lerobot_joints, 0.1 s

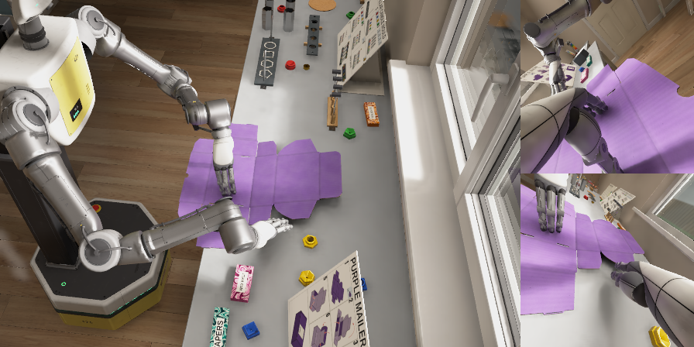R joints 38 41 -24 83 73 -70 -34, 716 -287 809, 2 4 -100, 55 84 4, 38, tips 30 105 101, 28 152 109, 4 166 110, -19 157 105. L joints 35 23 -45 110 47 -71 -20, 572 -16 795, 19 0 -98, -14 99 -3, 104, tips 9 10 133, 25 -113 134, 7 -113 135, -11 -113 131. Torso joints 690. Base. Camera 784 -1111 2056, -6 67 -74, 99 11 2
{"right_j1.pos": 38.4, "right_j2.pos": 41.4, "right_j3.pos": -24.5, "right_j4.pos": 82.5, "right_j5.pos": 73.5, "right_j6.pos": -69.6, "right_j7.pos": -33.5, "right_grip.pos": 36, "right_thumb_x.pos": 30.4, "right_thumb_y.pos": 104.7, "right_thumb_z.pos": 101.0, "right_index_x.pos": 28.2, "right_index_y.pos": 151.7, "right_index_z.pos": 108.8, "right_middle_x.pos": 4.5, "right_middle_y.pos": 165.7, "right_middle_z.pos": 109.7, "right_ring_x.pos": -19.3, "right_ring_y.pos": 156.6, "right_ring_z.pos": 105.0, "left_j1.pos": 34.8, "left_j2.pos": 23.5, "left_j3.pos": -45.2, "left_j4.pos": 110.1, "left_j5.pos": 46.7, "left_j6.pos": -71.2, "left_j7.pos": -19.9, "left_grip.pos": 100, "left_thumb_x.pos": 8.7, "left_thumb_y.pos": 10.4, "left_thumb_z.pos": 132.9, "left_index_x.pos": 24.7, "left_index_y.pos": -112.6, "left_index_z.pos": 134.5, "left_middle_x.pos": 6.6, "left_middle_y.pos": -112.7, "left_middle_z.pos": 135.2, "left_ring_x.pos": -11.4, "left_ring_y.pos": -113.3, "left_ring_z.pos": 131.3, "t1.pos": 690.4, "forward.pos": 0.0, "left.pos": 0.0, "turn_left.pos": 0.0}

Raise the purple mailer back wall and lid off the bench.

{"right_j1.pos": 38.6, "right_j2.pos": 41.3, "right_j3.pos": -24.5, "right_j4.pos": 82.2, "right_j5.pos": 73.6, "right_j6.pos": -69.6, "right_j7.pos": -33.7, "right_grip.pos": 37, "right_thumb_x.pos": 30.7, "right_thumb_y.pos": 104.9, "right_thumb_z.pos": 101.3, "right_index_x.pos": 29.1, "right_index_y.pos": 154.5, "right_index_z.pos": 105.2, "right_middle_x.pos": 4.5, "right_middle_y.pos": 165.7, "right_middle_z.pos": 109.7, "right_ring_x.pos": -19.5, "right_ring_y.pos": 156.5, "right_ring_z.pos": 105.4, "left_j1.pos": 34.9, "left_j2.pos": 23.3, "left_j3.pos": -45.6, "left_j4.pos": 109.4, "left_j5.pos": 47.0, "left_j6.pos": -71.4, "left_j7.pos": -20.2, "left_grip.pos": 100, "left_thumb_x.pos": 8.7, "left_thumb_y.pos": 8.1, "left_thumb_z.pos": 133.8, "left_index_x.pos": 24.7, "left_index_y.pos": -110.1, "left_index_z.pos": 135.0, "left_middle_x.pos": 8.2, "left_middle_y.pos": -114.3, "left_middle_z.pos": 135.9, "left_ring_x.pos": -11.4, "left_ring_y.pos": -113.3, "left_ring_z.pos": 131.3, "t1.pos": 690.0, "forward.pos": 0.0, "left.pos": -0.1, "turn_left.pos": 0.0}
